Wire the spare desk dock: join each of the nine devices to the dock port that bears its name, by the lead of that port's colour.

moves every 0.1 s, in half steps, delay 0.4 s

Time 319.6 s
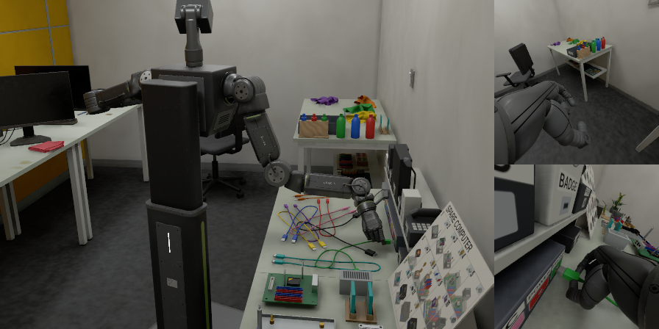C518 R609697634538591484481490402004t515528591i515550592m505538553r492534548l482534543e523648679 L431637836545587479459499409020t514483591i514438591m505464562r492466555l482467550e341601779

hold
hold
hold
hold
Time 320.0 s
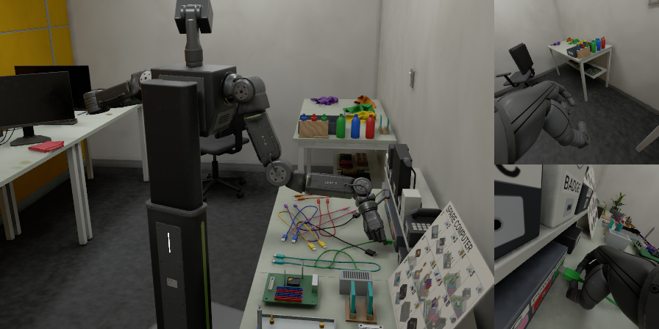C518 R610697634538591484481491402004t515528591i515551592m505538553r492534548l482534543e524648679 L431637836545587479459499409020t514483591i514438591m505464562r492466555l482467550e341601779

Ri507473476r500501499l500501499
hold
hold
R502498498502500500500
R502498498504498500500
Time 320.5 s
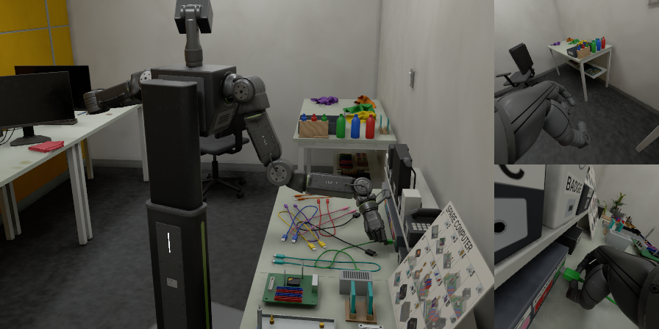C518 R610697634538591484481491402004t515528591i515551593m505538553r492535547l482534543e525648679 L431637836545587479459499409020t514483591i514438591m505464562r492466555l482467550e341601779

R506498497
R508500497
R512500499502500500500
R512498499
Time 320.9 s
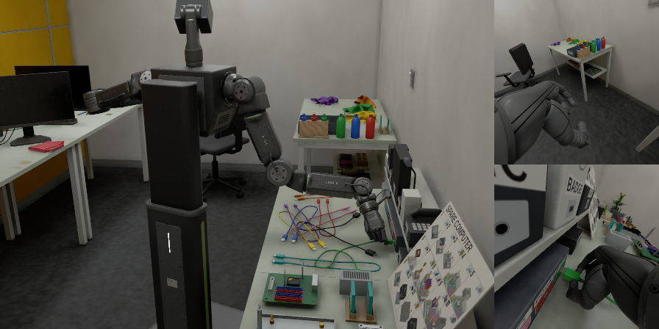C518 R610697634538591485481491402004t515528591i515551593m505538553r492535547l482535542e525647679 L431637836545587479459499409020t514483591i514438591m505464562r492466555l482467550e341601779

R510500499
R510500499
hold
hold
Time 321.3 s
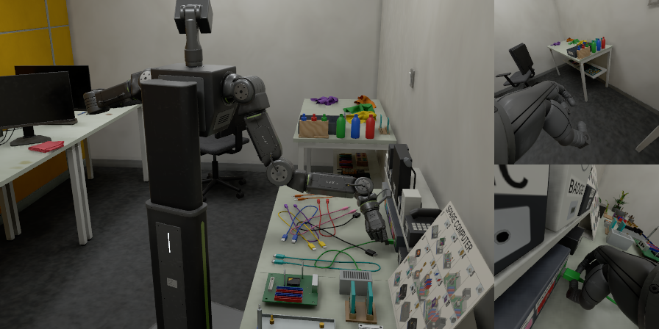C518 R611697633538591486482493402004t514528591i515551593m505538553r492535547l482535542e526647679 L431637836545587479459500409020t514483591i514438591m505464562r492466555l482467550e341601779

R508500499498498498500
R510502499498498496500
R510502497
R510500499
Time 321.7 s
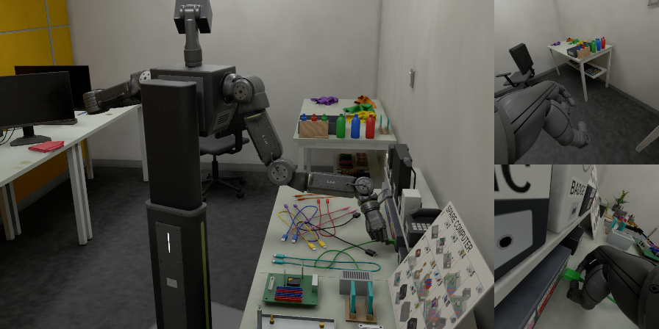C518 R611697633538591486482493402004t514528591i515551593m505538553r492535547l482535542e526647679 L430637836545587479459500409020t514483591i514438591m505464562r492466555l482467550e341601779

R514500498
R516500498
R516500500
R512500503
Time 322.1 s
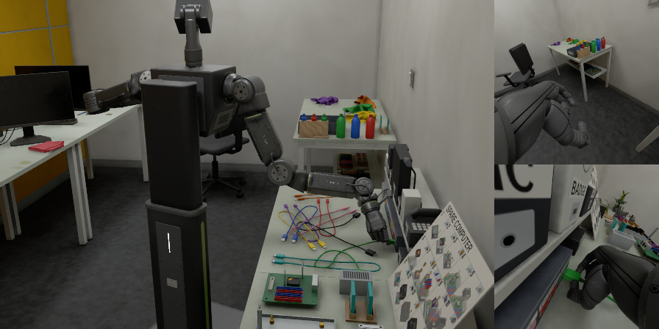C518 R612697633540591486482492402003t514528590i515551593m505538553r492535547l482535542e526647679 L430637836545587479459500409020t514483591i514438591m505464562r492466555l482467550e341601779

R512502501
R510502497
hold
hold
